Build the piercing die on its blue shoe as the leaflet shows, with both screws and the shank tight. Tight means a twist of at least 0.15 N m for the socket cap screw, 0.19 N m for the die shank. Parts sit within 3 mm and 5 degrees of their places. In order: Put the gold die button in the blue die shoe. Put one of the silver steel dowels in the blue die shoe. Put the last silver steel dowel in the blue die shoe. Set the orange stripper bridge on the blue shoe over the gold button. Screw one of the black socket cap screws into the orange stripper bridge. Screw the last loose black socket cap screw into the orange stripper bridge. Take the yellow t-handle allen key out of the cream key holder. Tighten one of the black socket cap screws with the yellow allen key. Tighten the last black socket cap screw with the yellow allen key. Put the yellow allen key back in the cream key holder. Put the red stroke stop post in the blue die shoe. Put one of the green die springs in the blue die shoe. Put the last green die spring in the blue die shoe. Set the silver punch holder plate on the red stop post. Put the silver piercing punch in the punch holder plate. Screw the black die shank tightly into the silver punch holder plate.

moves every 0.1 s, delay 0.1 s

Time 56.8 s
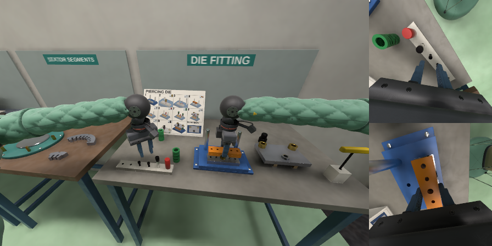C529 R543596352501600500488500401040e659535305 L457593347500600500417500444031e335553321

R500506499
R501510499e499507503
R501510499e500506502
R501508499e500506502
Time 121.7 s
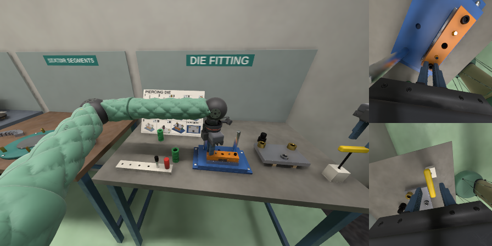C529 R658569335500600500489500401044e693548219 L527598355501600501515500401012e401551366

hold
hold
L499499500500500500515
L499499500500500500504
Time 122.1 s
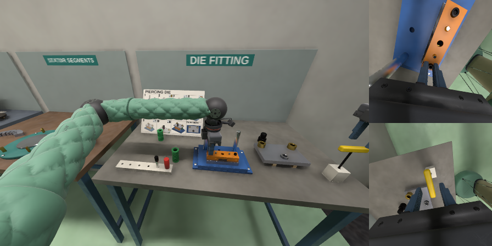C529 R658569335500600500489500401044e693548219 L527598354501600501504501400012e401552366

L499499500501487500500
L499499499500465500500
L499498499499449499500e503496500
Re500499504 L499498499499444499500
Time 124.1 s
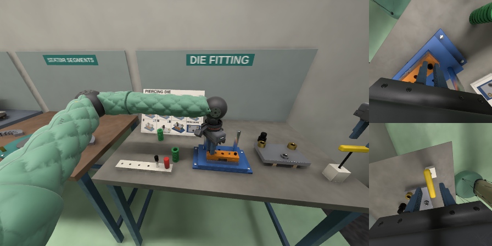C529 R658569335500600500489500401044e693548219 L527597355502600501439501579016e401542365

L499499500499443499500
L499498500499443499500
L499499499499444500500e504495501
L499498499499443500500
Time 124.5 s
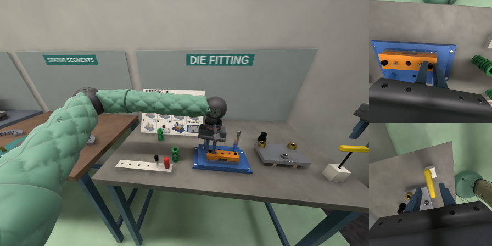C529 R658569335500600500489500401044e693548219 L527597355502600501402502517016e401539364

L499498499500444499500
L498499499499443499500e503496500
L498499499499443499500
L499498499499444499500
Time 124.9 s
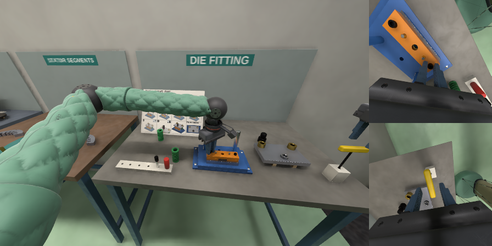C529 R657569335500600500489500401044e693548219 L527598355502600501427502432016e401535364

L499499499499455499500e505495500
L499498499500477500500
L499498499
hold
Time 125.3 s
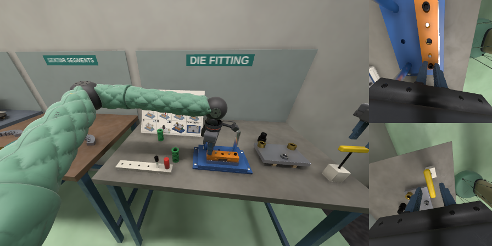C529 R658569335500600500489500401044e693548219 L527598355501600501460502408016e401533364

L499499500500500500484
hold
hold
hold
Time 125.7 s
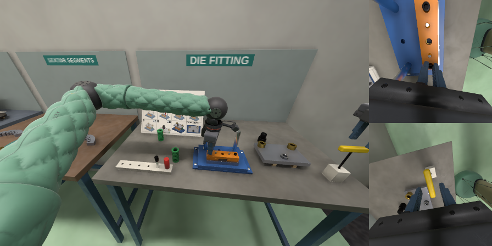C529 R658569335500600500489500401044e693548219 L527598355501600501461501408012e401533364

L499499500500513500500
L499499500501535500500
L499499500501550500500
L499499499501556500500e503509502
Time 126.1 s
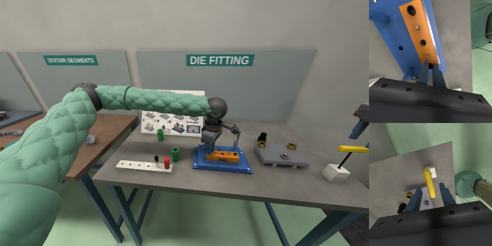C529 R658569335500600500489500401044e693548219 L527598355501600501426501432012e401536364

L499499499501558500500
L499499499501557500500
L499499499501557500500e503512503
L499499499502557500500
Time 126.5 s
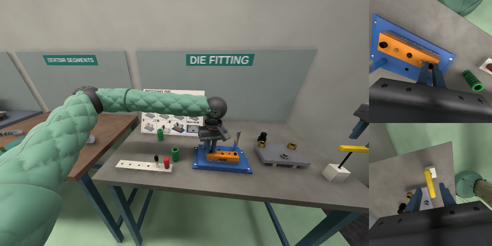C529 R657569335500600500489500401044e693548219 L527598355502600501401502510012e401539364

L499499499502556500500
L498499499501557501500e504510502
L498499499501557501500
L498499499501558501500e503507502
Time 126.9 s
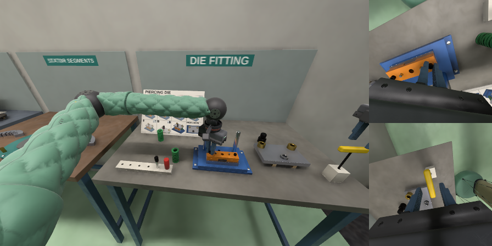C529 R657570335500600500489500401044e693548219 L527598355503600501440501580012e400543365

L498499499502557501500
L498499499502556501500
L498499500502556501500e505508502
L498499500502557501500
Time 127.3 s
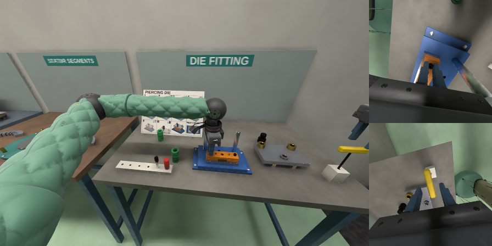C529 R657570335500600500489500401044e693548219 L528599354503600500508500600012e400545365

L498499500502557501500e505504501
L498499500502556501500
L498499500502557501500
L498499500502558501500e505505502
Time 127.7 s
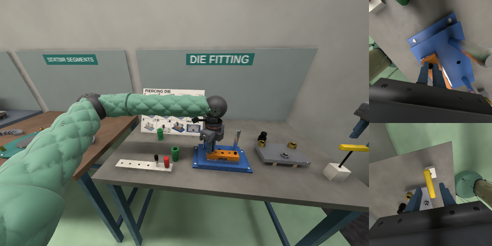C529 R657568335500600500489500401044e693548219 L527597354502600500586499551012e401546365

L498499500502556500500
L498499501501556500500
L498499501501556501500e503507502
L498499501502556500500
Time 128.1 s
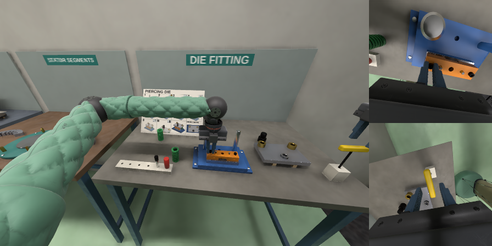C529 R657569335500600500489500401044e693548219 L527598354501600500596498472012e401550366

L499499501502557500500e504503501
L499499501502556501500
L499499500502557501500
L499499500502557500500e503504501
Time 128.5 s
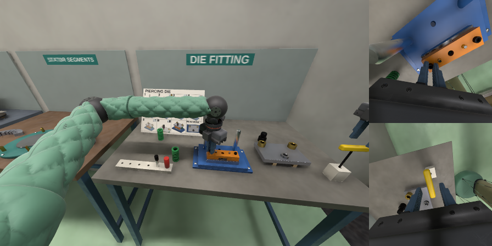C529 R658568335500600500489500401044e693548219 L527597355501600500553500415012e401549366

L499499500501545500500
L499499500501522500500
hold
hold
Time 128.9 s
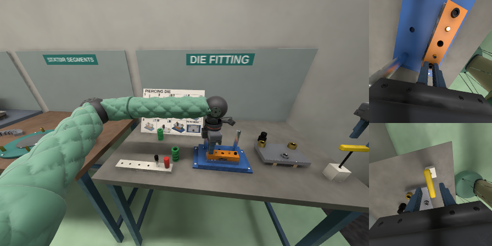C529 R658568335500600500489500401044e693548219 L527597354501600500504500400012e402550366

L499499500501500500514
L499499500501500500504
hold
hold
